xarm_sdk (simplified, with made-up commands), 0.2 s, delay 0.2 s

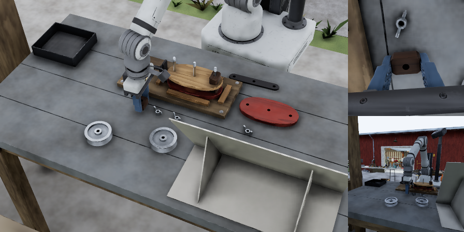R 593 -66 854, 0 0 -100, 99 17 0, 39. Base. Camera 1413 615 1932, -56 -39 -73, -53 84 -4
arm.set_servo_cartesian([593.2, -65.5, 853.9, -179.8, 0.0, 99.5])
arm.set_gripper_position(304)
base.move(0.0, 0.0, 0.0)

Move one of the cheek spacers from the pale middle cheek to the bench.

arm.set_servo_cartesian([593.2, -65.8, 834.4, -180.1, 0.1, 99.5])
arm.set_gripper_position(212)
base.move(-0.1, 0.0, 0.0)
